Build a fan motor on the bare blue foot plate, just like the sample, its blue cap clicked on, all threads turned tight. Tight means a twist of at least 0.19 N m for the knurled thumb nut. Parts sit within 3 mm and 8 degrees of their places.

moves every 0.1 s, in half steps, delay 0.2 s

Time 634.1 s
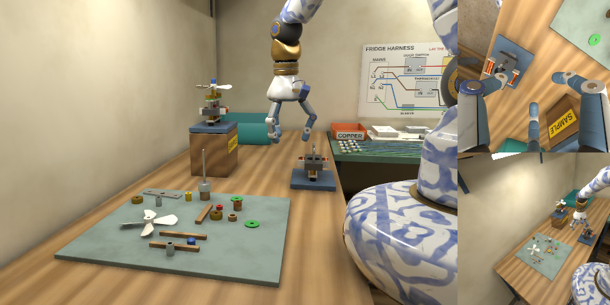C514 R532541452502600501403502522066t500455646i534520641m466520641e570430398

R388486440t500509494i491495498m509495498
R395488439t500506498i490494500m510494500
R403492442498500504500t500504499i491495500m508495500
R424504453t500506499i496497500m504497500
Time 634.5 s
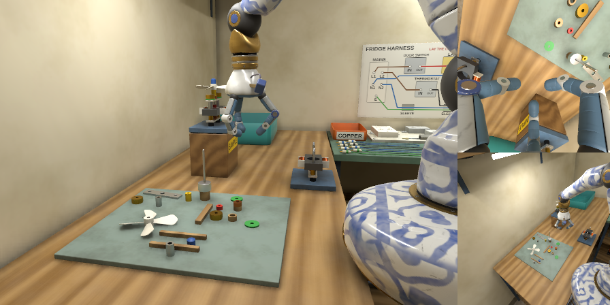C514 R507538440502600501402501522038t500470634i522513633m478513632e561432396

R442514464t500507500i497498500m503498500
R464518476t500505500
R481516488t500504500e491510508
R493508495t500505500
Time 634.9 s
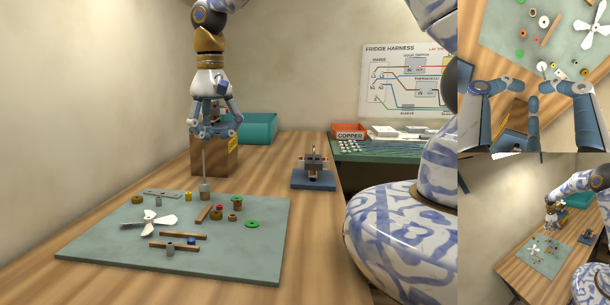C514 R490538429501600500402500522022t500477633i515508633m485508633e552435395

Rt500502500
Rt500502498i495498497m504498497
Rt500502500i499500500m501500500
Rt500503499i497498498m503499498
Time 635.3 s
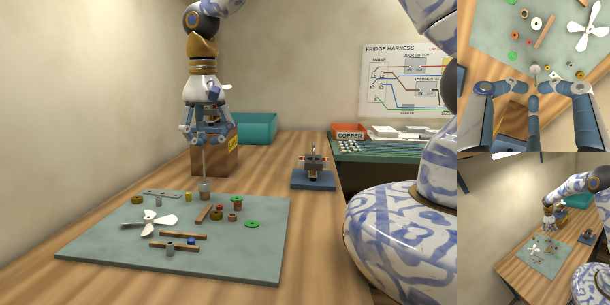C514 R487540427500600500402500522017t500482633i514508633m486508633e551437396

Rt500502501i502501501m498501501
hold
R500500500t500500501
R500502500
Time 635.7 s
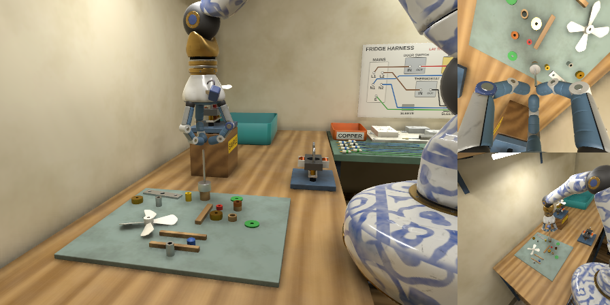C514 R487540427500600500402500522012t500485632i512507632m488507632e551437396

R496516498
R494532497
R496534498
R497526500
R500516500
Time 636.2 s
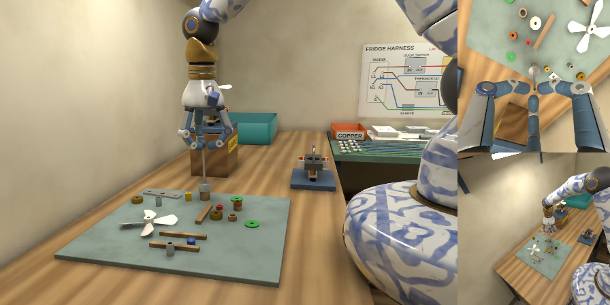C514 R486544427500600500402500522014t500485633i513508632m487508632e549438397

hold
hold
hold
hold
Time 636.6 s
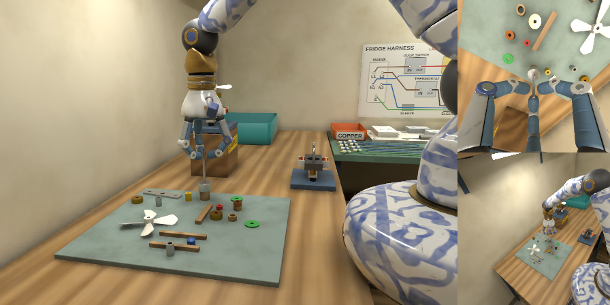C514 R486548427500600500402500522014t500485633i513508632m487508632e547440398

Rt500503500i498499500m502499500
Rt500505500i496498500m504498500
Rt500505500
Rt500505500i496498500m504498500
Rt500505500i496497500m504498500
Rt500505500i496497500m504498500
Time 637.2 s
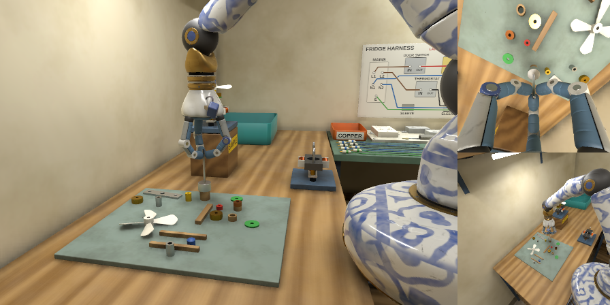C514 R486548427500600500402500522006t500490633i510506633m490506632e548439398

Rt500501500i499500500m500499500
Rt500505495i493496494m506496494
Rt500509491i487493488m513492488
Rt500513489i483490484m517490484
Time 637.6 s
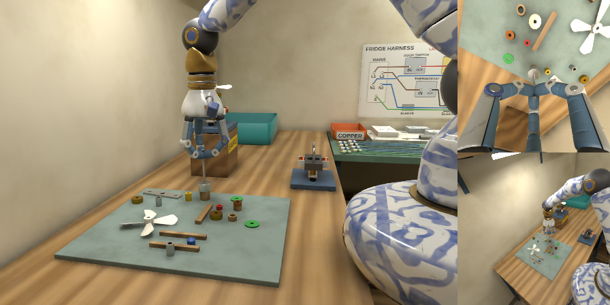C514 R486548427500600500402500522002t500492634i508505634m491505633e548439398

Rt500512491m516491486
hold
hold
R500482500
R500460500
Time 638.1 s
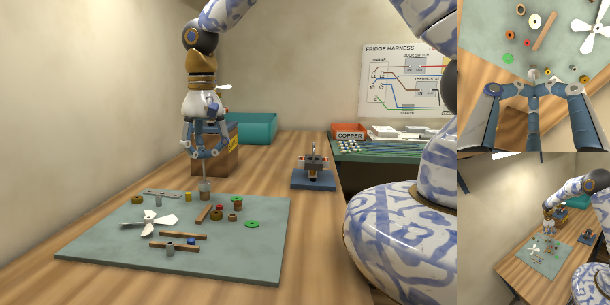C514 R486548427500600500402500522000t500494632i508504632m493504631e547439398

R506430500
R517406506
R543400520
R571410535
